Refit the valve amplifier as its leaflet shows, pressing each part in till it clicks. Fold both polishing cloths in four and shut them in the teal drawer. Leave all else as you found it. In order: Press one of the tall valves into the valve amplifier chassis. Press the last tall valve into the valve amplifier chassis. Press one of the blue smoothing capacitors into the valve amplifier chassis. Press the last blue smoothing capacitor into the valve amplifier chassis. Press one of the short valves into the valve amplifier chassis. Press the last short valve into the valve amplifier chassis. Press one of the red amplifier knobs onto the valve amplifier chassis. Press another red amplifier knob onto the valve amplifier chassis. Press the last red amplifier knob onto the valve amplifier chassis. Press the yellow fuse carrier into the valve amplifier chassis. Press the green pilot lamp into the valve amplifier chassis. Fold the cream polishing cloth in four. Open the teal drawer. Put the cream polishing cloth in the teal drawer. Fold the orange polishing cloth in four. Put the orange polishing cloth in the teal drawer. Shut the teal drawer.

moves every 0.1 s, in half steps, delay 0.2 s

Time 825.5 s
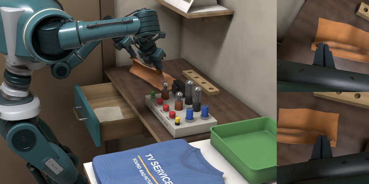C524 R521668687536582544578500437002e505593594 L492669729548581532556500417002e409670694

R542548528491498508500 L539548527492500509500
R551548533492498506500 L548550533493500511500
R552542534494500505500 L550544534495500510500
R543532529494500502500 L542532528495500507500
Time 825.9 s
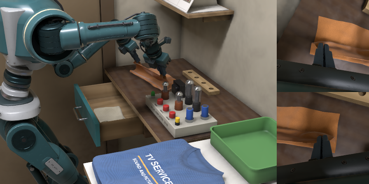C524 R527678691531586540579500438002e504598599 L498678733543586529556500417002e412669696

R531522518496500501500 L530522520
R516510510 L516512510498500501500
R507504502 L505504503
R501500502
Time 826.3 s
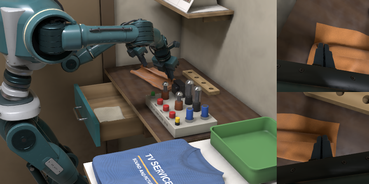C524 R535683696529588537579500439002e501606608 L506684738539588526556500417002e419664699

R500500500
R500500500500500500514 L498500501500500500515
R505500496 L497500505
R509498492500500500522 L493500511500500500521
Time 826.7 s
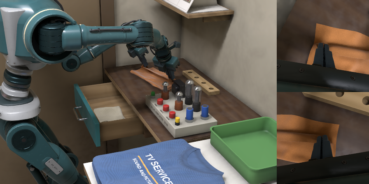C524 R536684697529588537579500439002e501607609 L506684738539588526556500417003e420664700

R511494491 L492494512
R509486492 L492486512
R506468495 L495468507
R504454499 L497454503
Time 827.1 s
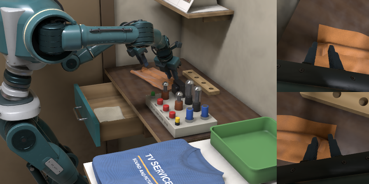C524 R537683695529588537579500439026e501607608 L505684740539588526556500417028e419664700

R501456502 L500456500
R500466500 L500466500
R500482500
L500494500
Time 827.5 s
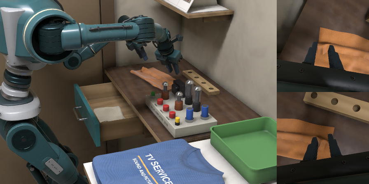C524 R538675695529588537579500439026e502602606 L504675741539588526556500417028e421662702

hold
hold
R491508502503506497506 L501510492503500495506
R480520504508512494518 L501522483506500492518
R468532506511518488500 L501536473510502487500
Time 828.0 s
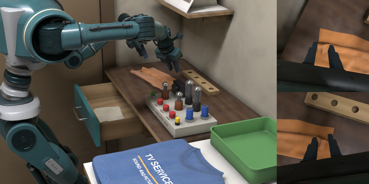C524 R538673695529588537579500439026e503601606 L505674741539588526556500417028e422661702

R463538505514522486521 L501542467513502481521
R457544508516524484500 L502548465513502478500
R458544506517524486505 L503546469512502480500
R474542506512518490500 L503542482508502488500
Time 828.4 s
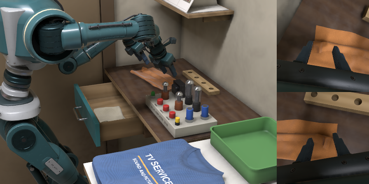C524 R533679696540583539571498430053e502601607 L505680736547583531556500417055e415667697

R491538505506508495500 L502534493
R500524503 L502520499
hold
hold
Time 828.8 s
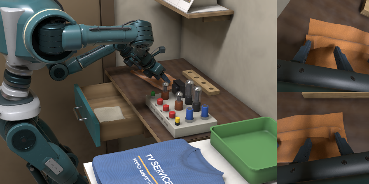C524 R527688697552576540562500421058e500608610 L505689732555576536555500416058e407672693

hold
hold
hold
R502500499
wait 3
R510500505 L508502506
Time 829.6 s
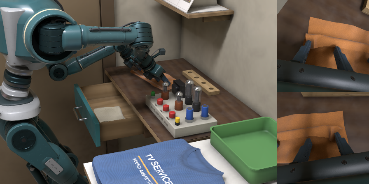C524 R527689697552576540562500421058e500609610 L505690732555576536555500416058e407672692

R517500511 L517502511
R524500516 L525500518
R528500521 L530500520
R532500520 L531500521
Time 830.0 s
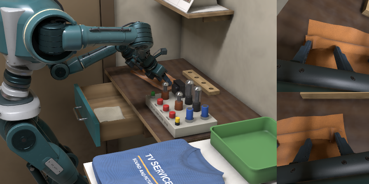C524 R530689699552576540562500421058e500609611 L508690733555576536555500416058e408671693

R532500520 L531500521
R530498520 L530498520
R528496518 L528496518
R524488516 L523488515
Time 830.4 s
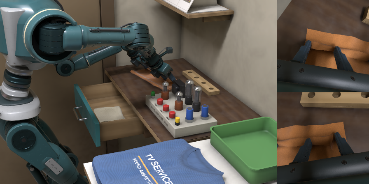C524 R535689702551576540562500421058e498611615 L513690737555576536555500416058e414668696

R522476513 L520476514
R513462510502500499500 L512462508
R508452504 L507454505
R503466500 L503466500
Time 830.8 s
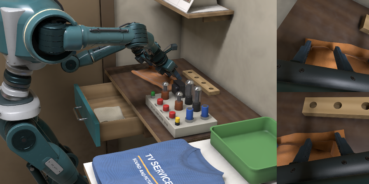C524 R541685706551576540562500421058e496612618 L519686741555576535555500416058e419664699

hold
R500502500 L500500500
hold
hold
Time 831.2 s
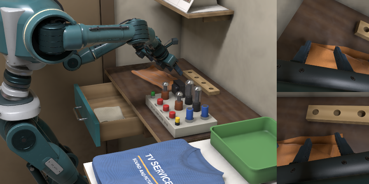C524 R542680706552575541562500421058e497608617 L520681741555576535554500416058e421663700

hold
hold
R493502495502502499491
R487504488503504497473
R482506479502504496500
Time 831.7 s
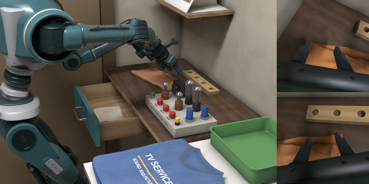C524 R542680706552575541562500421058e497608617 L520681741555576535554500416058e421663700

R478508474503504495471
R474510472505506493500
R474512472505506493482
R476520478505508493500
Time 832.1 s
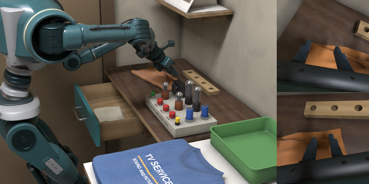C524 R538681702555573541560500420025e499607614 L520681741555576535554500416058e421663700

R483528483503508495493
R489528491502506496500
R495522497
R499512498
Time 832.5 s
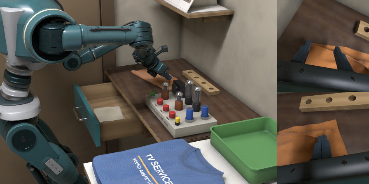C524 R533685698561569540555500417000e500609611 L519681741555576535554500416058e421663700

hold
R500500500
hold
R501500502
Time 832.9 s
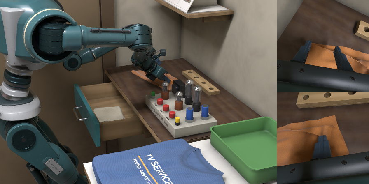C524 R533688697562568539554500416000e499611611 L520681741555576535554500416058e421663700

R508500504
R514500507
R522500510
R527500514
R529500515
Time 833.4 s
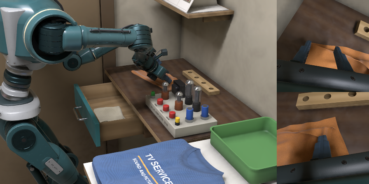C524 R535688698562568539554500416000e499611612 L520681741555576535554500416058e421663700

R529500515
R531500515
R531500515
R529500515
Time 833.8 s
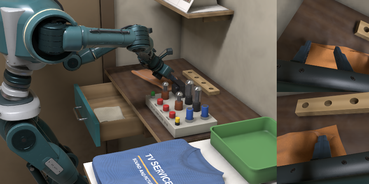C524 R541688701562568539554500416000e498613615 L519681741555576535554500416058e421663700

R530500514
R527500514
R524496513
R520486512
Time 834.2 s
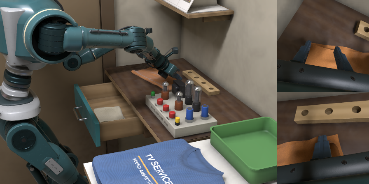C524 R547688704562568539554500416000e495615618 L520681741555576535554500416058e421663700

R518476509
R512462505
R504456502
R500470500
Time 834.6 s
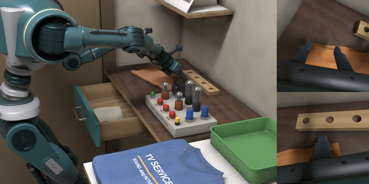C524 R551686706561568539554500416000e493616621 L520681741555576535554500416058e421663700

hold
R500500500
hold
R498500501
R491500505 L496502501
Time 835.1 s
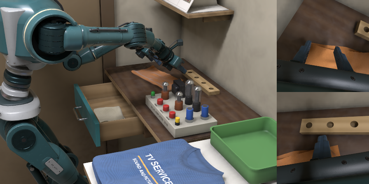C524 R551680707562568539554500416000e495612620 L520681741555576535554500416058e421663700

R481500508 L490504501498498501495
R470500514 L483504501496498501500
R462502517 L479506502494498502496
R460510508 L475506505495496504500
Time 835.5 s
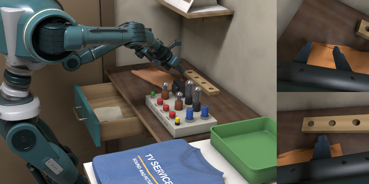C524 R549680708562568539554500416000e494611620 L518681741554576535555500417053e421663700

R463518497 L476506502495496504497
R473526489 L476506502495498504500
R478532487 L476508502495498504496
R491530489 L477508504494496502500
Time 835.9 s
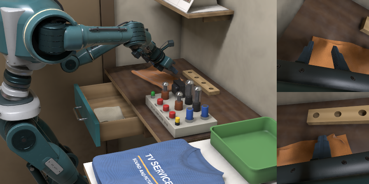C524 R541682709562568539554500416000e494611621 L513683741552579533557498418046e419665699

R504526492 L479508502494496502500
R518514493 L481506503495498504500
R525506492 L486504502
R534500487 L493502501498500501500
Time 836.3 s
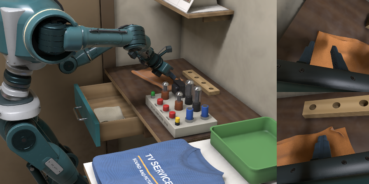C524 R540687707562568539554500416000e494614620 L509684742550581532559496419042e416666699

R540500485
R544500484
R543502482
R540500482
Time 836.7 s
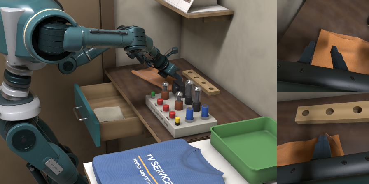C524 R547688704562568539554500416000e495615619 L507685742549582531559495419042e415667699

R537496482
R528490484
R520480483
R505464481
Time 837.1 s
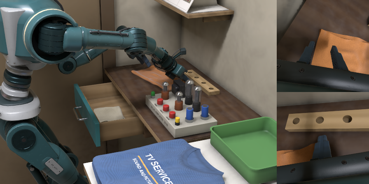C524 R555688701561568539554500416000e495616617 L507685742548582531559496419042e415667699

R493450477
R481446474
R475454474e520448462
R483472483
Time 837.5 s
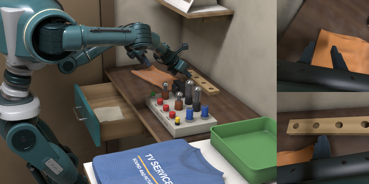C524 R556680696562568540554500416000e499610612 L507685742549582531559495419042e415667699

hold
hold
R500502500
R497498497500500500510
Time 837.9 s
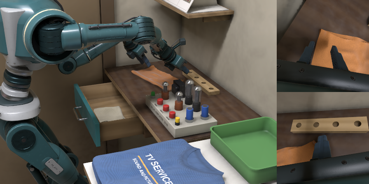C524 R553675693562568539554500416000e502603607 L507685742549582531559495419042e415667699

R488488489498500504507
R478476480495500507506
R464460467493500511500
R453450456493502514507
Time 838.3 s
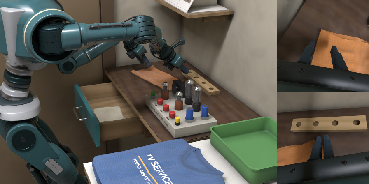C524 R551673692560570539554500416004e503602606 L507685742549582531559495419042e415667699

R449442452492502515500
R445442450489502515506
R445450450489502515500
R444458445490502516507
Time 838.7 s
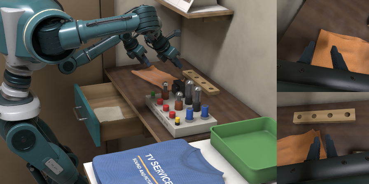C524 R541663682554577534553500415019e505591597 L507685742549582531559495419042e415667699

R442468437490502516500
R442480431490500516506e496464446
R441488430490500516500
R441490427490502516507
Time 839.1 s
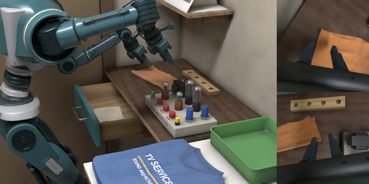C524 R529655670546584528553500415032e504581586 L507685742549582531559495419042e415667699

R438490427490502516500
R440488425490502516506
R440490425490500516500
R443494426492500515504
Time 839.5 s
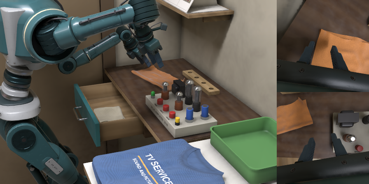C524 R518653657538590523552500415041e503576574 L507685742549582531559495419042e415667699

R450504425493502514500e487498438
R464516423493502511500e485504439
R474530420e485516432
R483538420498500504505e482530426
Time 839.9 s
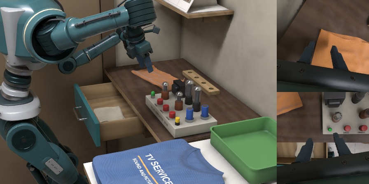C524 R505652639527595517551500414051e501575561 L507685742549582531559495419042e415667699

R487542419498500504500e480554420
R488544421497500503500e475566414
R487544419497500503500e465566415
R487542422497500503504e456560420
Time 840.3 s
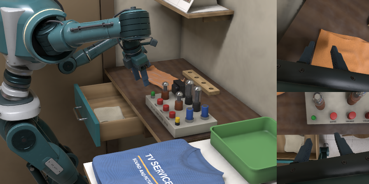C524 R502660622524596515551501414056e497581545 L507685742549582531559495419042e415667699

R490534435
R494526453498500501500
R497512474498500501500
R498504491
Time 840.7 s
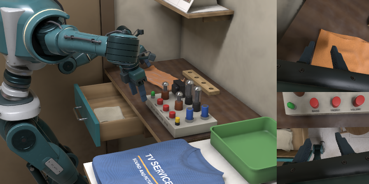C524 R499668608523596514552500414060e488594529 L507685742549582531559495419042e415667699

R500500500
hold
L500502500
L500510500
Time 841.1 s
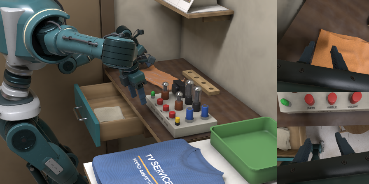C524 R499669606522597513552500414060e485595526 L507685742549582531559495419042e415667699

L498520501
L498524501
L500526500
L499522498
